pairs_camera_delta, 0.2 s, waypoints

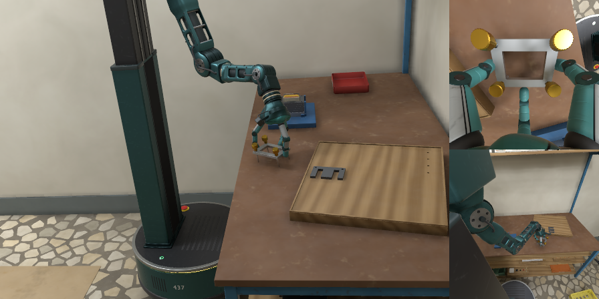R 173 -10 1717, 8 91 40, -38 -34 86, 81, tips 0 -61 152, 54 31 152, -20 11 149. Base. Camera 774, -10 -90 -42

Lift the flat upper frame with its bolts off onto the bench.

position x=+0 y=+1 z=+1 rotation rx=+0.1 ry=+0.0 rz=-0.1 grip=+36 thumb thumb_x=+0 thumb_y=-22 thumb_z=-4 index index_x=+12 index_y=+8 index_z=-1 middle middle_x=-21 middle_y=+12 middle_z=+4 | base forward=+0 left=+0 turn_left=+0.0
